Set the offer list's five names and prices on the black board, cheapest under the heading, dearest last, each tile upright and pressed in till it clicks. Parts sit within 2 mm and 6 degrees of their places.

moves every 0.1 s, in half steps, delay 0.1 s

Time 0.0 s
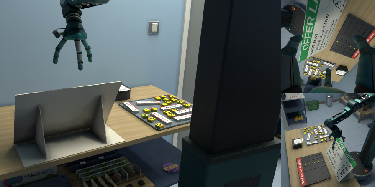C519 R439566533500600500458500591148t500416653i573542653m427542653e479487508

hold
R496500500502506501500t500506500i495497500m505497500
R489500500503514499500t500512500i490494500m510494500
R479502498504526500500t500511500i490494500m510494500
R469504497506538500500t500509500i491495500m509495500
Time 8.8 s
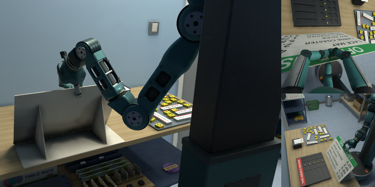C519 R444589508499583556600502498000t500495644i504503651m491505652e504591463

R496452499499496502500
R485454499500490500500
R474464496502482501500
R464480495502474501500
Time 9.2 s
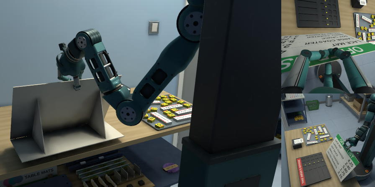C519 R442580508496583555600502504000t500495644i504503651m491505652e497587466

R459494495500468500500
R457498494499466502500
R457498494501468503500
R456498496501468503500
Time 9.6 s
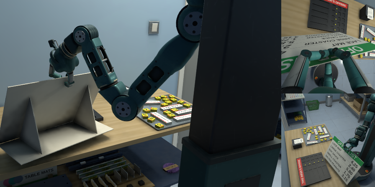C519 R432579507483583553596502527000t500495644i504502651m491505652e496585468

R457498494499466502500
R457498494499466502500
R459498495499466502500
R459498495499468502500
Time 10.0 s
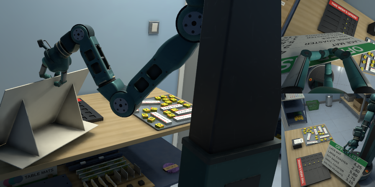C519 R422579505470583547587503550000t500495644i504503651m491505652e493582472

R459498495500468500500
R457496494502466501500
R457496494501466503500
R459498495499468502500
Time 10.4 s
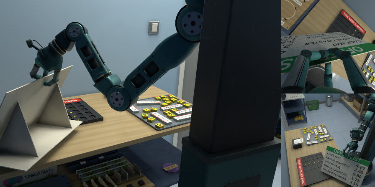C519 R413579504460583539572502570000t500495644i504503651m491505652e490578476

R461498496499468502500
R459498495499466502500
R459498495499468502500
R459498495499468502500
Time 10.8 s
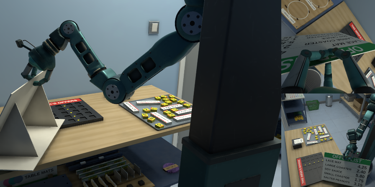C519 R403579503451583528552502585000t500495644i504503651m491505652e486573480

R459498495500466500500
R459498495500466500500
R461496496499468502500
R461496496499468502500
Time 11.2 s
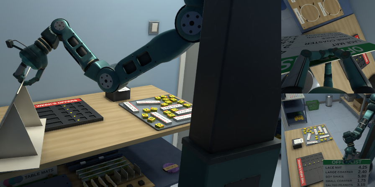C519 R393579502446583515530502595000t500495644i504503651m491505652e480564485

R461498496499468502500
R465506497500470500500
R471514497500474500500
R482528497499484502500
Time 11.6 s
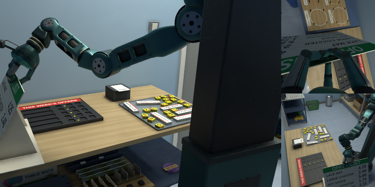C519 R385580501445583502507502600000t500495644i504503651m491505652e474551488

R493540497499494502500
R498538499
R502526501
R502516501
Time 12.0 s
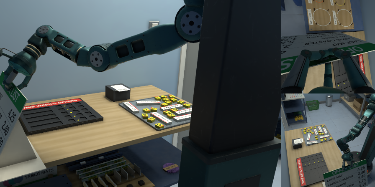C519 R383588500444583499502502600000t500495644i504502651m491505652e474551488

R503512499
hold
hold
R500504500t500514490i472484475m531482474
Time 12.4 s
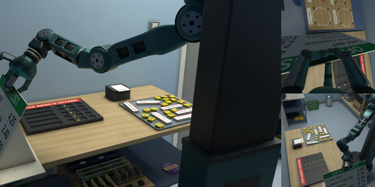C519 R383590501444583500502502600000t500495644i504503651m491505652e474552488

Rt500499500i499500500m501500500
R499504497i501500500m499500500
R499504497t500499500i501501500
R499500497t500499500i501501499m500500499
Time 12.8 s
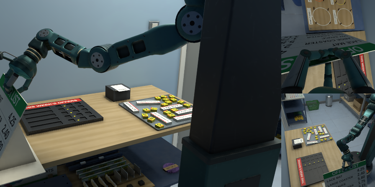C519 R383590500444583499502502600002t500493645i506504652m489507654e474551488

R503492499t500498500i501501499m499500499
R511478498t500486504i511506500m490506499
R522462500t500477506i517510501m483510498
R534446500t500473505i521512501m480512498
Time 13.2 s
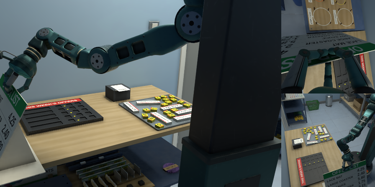C519 R385587500444583499502503600016t500485647i512507651m483510653e475554488

R542442503498500499500t500475503i520511501m483510500
R534460513494502493500t500478502i518511501m486508501
R524482526490506488500t500480501i517510500m486508501
R530492546482514480500t500481501i517510500m485508501
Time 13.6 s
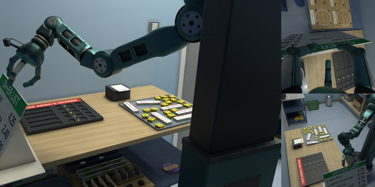C519 R392577502446584498504505600071t500453652i536521653m463522652e477554491

R545498562476522474500t500488500m489506500
R559516576475532469500t500495500
R570538587479542466500t500501500
R571556589482554468500t500503500
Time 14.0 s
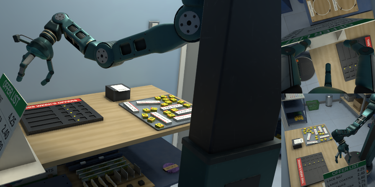C519 R403579515463593491526519595101t500438653i550529653m450529653e481549500

R568570590488562470500
R566580592494564472500
R566584592495566474500
R566584590498566478500
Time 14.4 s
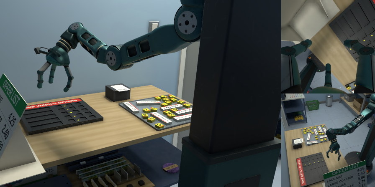C519 R419595535481598495569517571100t500441653i550529653m450529653e489555506

R565582587499566480500
R562576579498562484500
R556568571501556487500
R549556557502546490500
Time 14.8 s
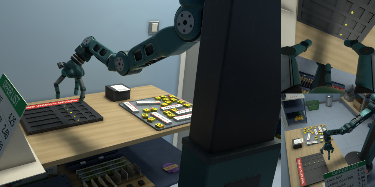C519 R434612553494600498595507530100t500441653i550529653m450529653e497560509

R540544545501536492500
R529530530502524494500
R518518520501516496500
R507510509
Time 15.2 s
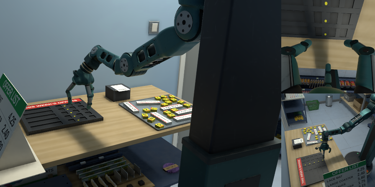C519 R442621562499600499600501506100t500441653i550529653m450529653e500561511

R501502503
R500498500502500501500
hold
hold
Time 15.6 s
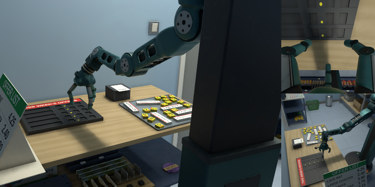C519 R443622563499600499600501503100t500441653i550529653m450529653e500561510

R498502499
R498510499e500510500
R500526500e500528500
R500540500e500540500
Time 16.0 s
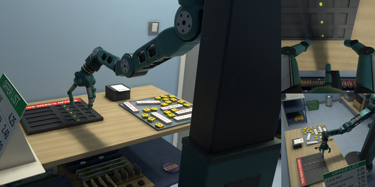C519 R443624563499600500600501504100t500441653i550529653m450529653e500564510

R500548500e500542500
R500550500e500540500
R500546500e500538500
R500530500e500540500
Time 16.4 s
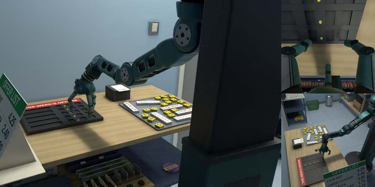C519 R443634562499600499600501504100t500441653i550529653m450529653e500573510

R500514500e500532500
hold
hold
hold
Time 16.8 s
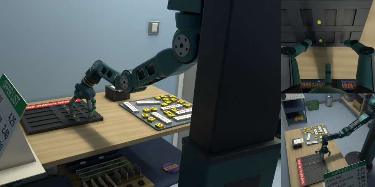C519 R443637563499600499600501504100t500441653i550529653m450529653e500577510

hold
R500514500
R499530502501500498500
R499538502
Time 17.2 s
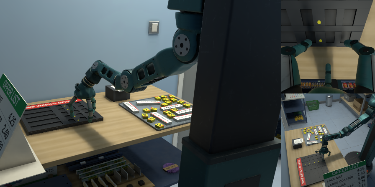C519 R443639563499600499600501504100t500441653i550529653m450529653e499576511

R500536500
R501524498
R503516493
R508516490
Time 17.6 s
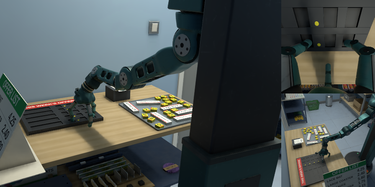C519 R442644563500600501600500503100t500441653i550529652m450529653e499575511

R514516486
R516514485t500501500i500500501
R521514484
R525514484t500502500
